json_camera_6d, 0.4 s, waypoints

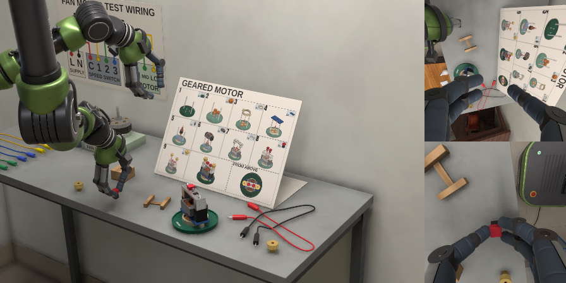R -254 124 1783, 4 89 46, -67 36 -65, 10, tips 0 -14 144, 12 13 146, -12 14 146. L -148 -134 1708, 36 81 45, 60 -58 55, 33, tips 0 26 145, 12 -25 147, -12 -25 147. Base. Camera 855, -4 -92 -39
{"right": {"position": [-0.254, 0.124, 1.783], "rotation": [0.738, 0.285, -0.612, -0.674, 0.359, -0.646], "gripper": 0.010, "thumb": [0.000, -0.014, 0.144], "index": [0.012, 0.013, 0.146], "middle": [-0.012, 0.014, 0.146]}, "left": {"position": [-0.148, -0.134, 1.708], "rotation": [-0.712, -0.073, 0.698, 0.602, -0.576, 0.553], "gripper": 0.033, "thumb": [0.000, 0.026, 0.145], "index": [0.012, -0.025, 0.147], "middle": [-0.012, -0.025, 0.147]}, "base": [0.000, 0.000, 0.000]}

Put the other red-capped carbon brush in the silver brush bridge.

{"right": {"position": [-0.140, 0.064, 1.687], "rotation": [0.605, 0.456, -0.653, -0.780, 0.502, -0.372], "gripper": 0.000, "thumb": [0.000, -0.008, 0.142], "index": [0.012, 0.007, 0.144], "middle": [-0.012, 0.009, 0.145]}, "left": {"position": [-0.148, -0.134, 1.707], "rotation": [-0.712, -0.074, 0.698, 0.602, -0.577, 0.553], "gripper": 0.034, "thumb": [0.000, 0.025, 0.145], "index": [0.012, -0.024, 0.147], "middle": [-0.012, -0.024, 0.147]}, "base": [0.000, 0.000, 0.000]}
